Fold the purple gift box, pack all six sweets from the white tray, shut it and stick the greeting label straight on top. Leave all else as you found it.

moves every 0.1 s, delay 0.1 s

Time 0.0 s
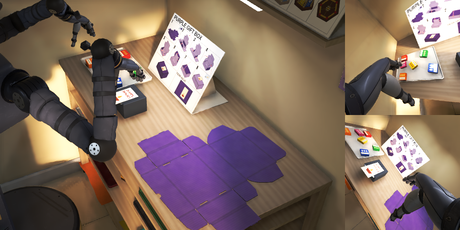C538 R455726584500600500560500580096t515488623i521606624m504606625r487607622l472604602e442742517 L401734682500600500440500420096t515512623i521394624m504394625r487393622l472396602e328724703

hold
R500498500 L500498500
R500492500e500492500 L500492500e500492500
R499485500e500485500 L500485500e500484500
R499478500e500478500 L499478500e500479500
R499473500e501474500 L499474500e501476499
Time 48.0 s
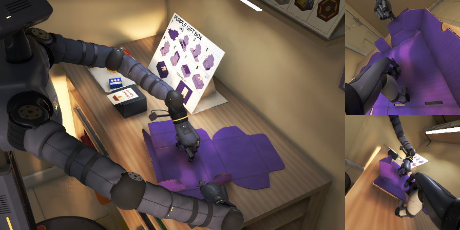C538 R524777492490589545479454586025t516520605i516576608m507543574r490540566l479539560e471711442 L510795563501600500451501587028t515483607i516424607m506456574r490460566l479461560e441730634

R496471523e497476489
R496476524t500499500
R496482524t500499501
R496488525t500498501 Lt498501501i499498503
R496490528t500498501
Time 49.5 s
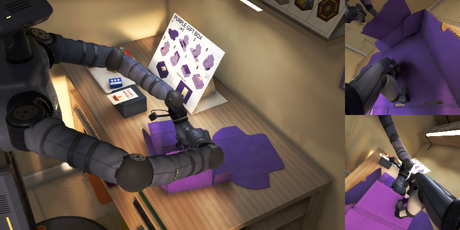C538 R513760537489589545478453586028t516517607i516576608m507543574r490540566l479539560e475698446 L510795563501600500451501587028t515483607i516424608m506456574r490460566l479461560e441730634

R502502501
hold
Rt500501500 L502502500500500500500
hold
hold
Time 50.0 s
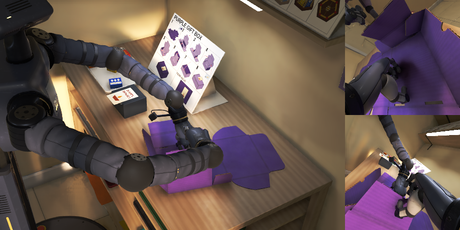C538 R513761538489588545479453586027t517517607i516576608m507543574r490540566l479539560e475699446 L511795563502600500451501587029t514483607i516423608m506456574r490460566l479461560e441730635

Rt499500500 Lt501500500
hold
L500500500500500500500t502500500
Li500498501
Lt502500499
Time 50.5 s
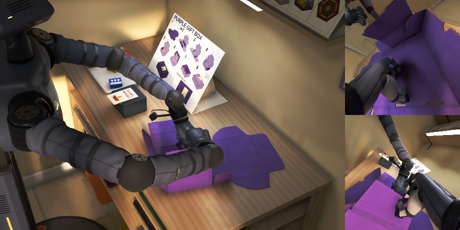C538 R513761538489588545479453586027t516517607i516576608m507543574r490540566l479539560e475699446 L511794563502600499451502587029t515483607i516422609m506456574r490460566l479461560e441730635

Li500499500
R500499500 Lt501502500i500497500
R500490500 Li500497499
R500480500
R499474501498503500500 Lt499500500
R498475501496507500500 Li500502500
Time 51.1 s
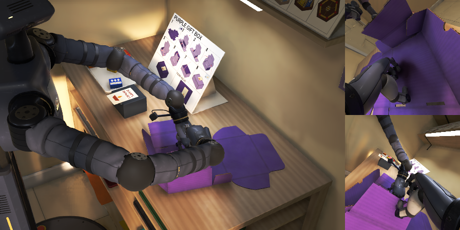C538 R514757538489588545479453586027t516517607i516576608m507543574r490540566l479539560e475696445 L511795563502600499451501587032t516485607i516419608m506456574r490460566l479461560e441730635

R498484500495511500500
R497495500493514500500
R497501500492516500500
R497502501492516500500 Li500501499
R497503501492516500500 L498501501500497500500
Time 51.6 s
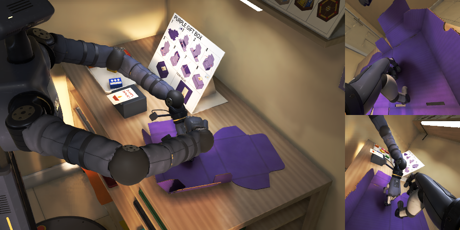C538 R513750538497593537498463593027t516517607i516576608m507543574r490540566l479539560e472685440 L511795563502600499451501587031t516484607i516421608m506456574r490460566l479461560e441730635

R497504502491516500500 L496499502499494499500i500501500
R497510503491516500500 L496487502497489496500t501499500
R497518503491515501500 L497474502495486494500
R497532505491515502500 L497467502495484493500t500497499i500503499m500500499r500500499l500500499
R499541506492514503500 L496470501496485493500t500499500i500501500m500500501r499500500l501500500
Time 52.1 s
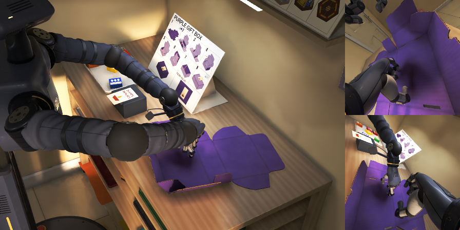C538 R511755538505597522526478594027t516517607i516576608m507543574r490540566l479539560e472670447 L510789563507600496439507579029t516483607i516422608m506456574r490460566l479461560e438729640

R499534505494510502500 L496480501497489495500m500500501r500500501
R500521503496506501500 L496491501498493498500r500500501l500500501
R500512503498504500500 L496495502499496499500
R499511502498504501500e504506507 L495495502499496498500m500500499
R499512502498504501500e504508505 L495495502499496498500
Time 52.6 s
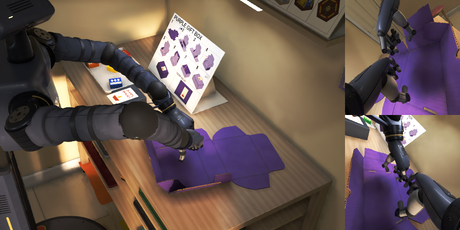C538 R511770540504599512542488590027t516517607i516576608m507543574r490540566l479539560e478669461 L508780564516599493427516566028t516482607i516423608m506456575r490460566l479461560e432730645

R499514501497504501500e504508506 L495496502499497499500
R499513501497504501500 L496496502499497499500
R500512502498504501500 L496496502499496498500
R499523504496507502500 L487495505498492497500
R499538506493511503500 L477493509497488495500
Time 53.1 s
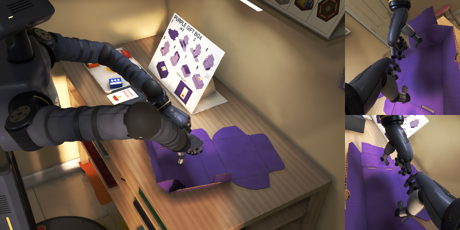C538 R511776541503600507548492587027t516517607i516576608m507543574r490540566l479539560e480672465 L506777565519598492423520560028t516482607i516423608m506456574r490460566l478461560e429732647

R498543506494510503500 L470493513496485493500
R499539504497505501500 L468493514496484492500e464517512
R500529501 L468493513496484493500e464516509
R500518499 L468493512496484493500e464516506
R499513498 L468494513496484493500
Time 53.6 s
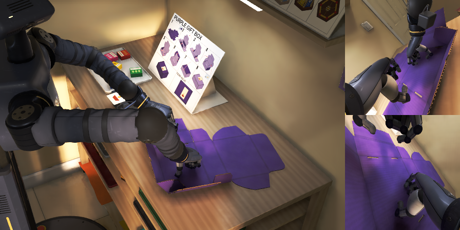C538 R511795543500600500559501581027t516517606i516575607m507543574r490540566l479539560e484685474 L492773572533594492413533537028t516482607i516423608m506456574r490460566l478461560e412741653

R499517498i500501501 L469495514496484493500
R500518499t501499500i500501501 L475501513496486494500
Rt501498501 L480508511496488495500
R500518498500500501500 L488518510
Ri499501502 L496526508500499499500
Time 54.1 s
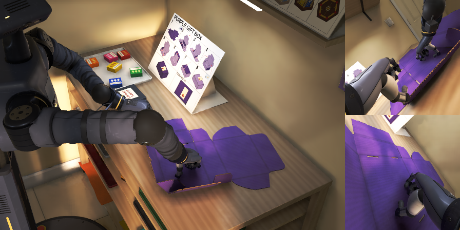C538 R510795543501600499559500581026t515519606i516576606m507543574r490540566l479539560e484686475 L476771578546589495412546510028t516482607i516423608m506456574r490460566l478461560e393748654

Rt501497501i499501503 L502531506500503500500
L504531505500504501500e492497504
Rt502497501i499502503 L511518505500504501500e502494506
L521499505500505500500
Ri499503503 L525491504500509500500
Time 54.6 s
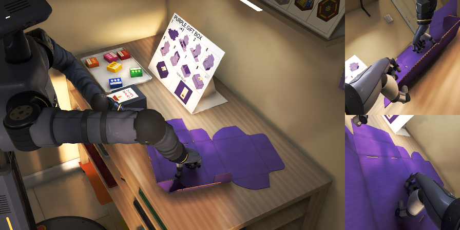C538 R511795543501600499559500581026t515518606i516575606m507543574r490540566l479539560e484686475 L475784581547588493413547513028t516482607i516423608m506456574r490460566l478461560e388747656

Rt502497501 L523492502500514501500
Ri499503504 L520494499500517501500
Rt503496502i499504504 L519494496499519501500t500500499
R499519498 L518494492499520501500
R499519498 L516494488500519500500
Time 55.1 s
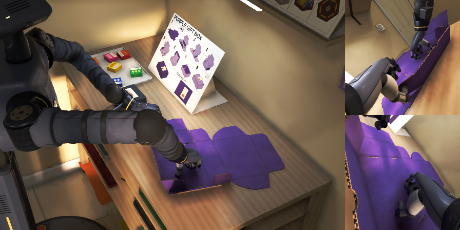C538 R511795543501600500559500581026t515518606i516575607m507543574r490540566l479539560e484686474 L485779581543588482419547534028t516483607i516423608m506456574r490460566l478461560e396738661

L514494485500519500500
Ri499506503 L511495482499520501500
L508496480499520501500
L505497478500519501500
Ri499507504 L502499477500519501500
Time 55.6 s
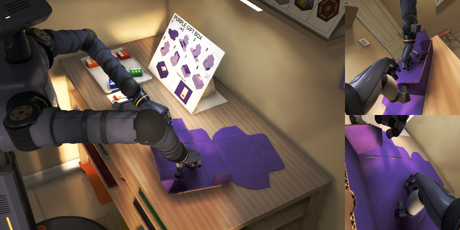C538 R511795543501600499559500581026t516517607i517575607m507543574r490540566l479539560e484686475 L489776572535588468436547561028t516483606i516423608m506456574r490460566l478461560e412724663

Ri498507504 L500501478500518501500
Ri498508504 L498503479500518501500
L496505479500518501500
L497505485500513501500
Ri498509504
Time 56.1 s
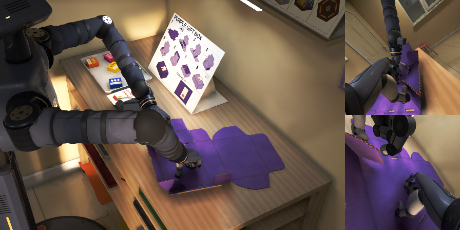C538 R511795543501600500559500581026t516517607i516575607m507543574r490540566l479539560e484686474 L487775559522588458460547579028t516482606i516423608m506456574r490460566l478461560e431706657

hold
Ri498510504
hold
hold
Rt503496501i498511504
